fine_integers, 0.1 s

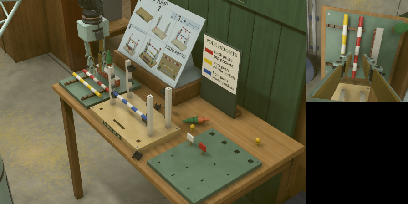R 777 487 891, -1 -2 -100, 100 -1 0, 34. Camera -106 -1128 1938, 50 66 -56, 80 -60 -1
77666,48749,89087,22221,22063,-269,3418

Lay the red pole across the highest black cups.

77505,49879,87687,22198,22246,-33,3418
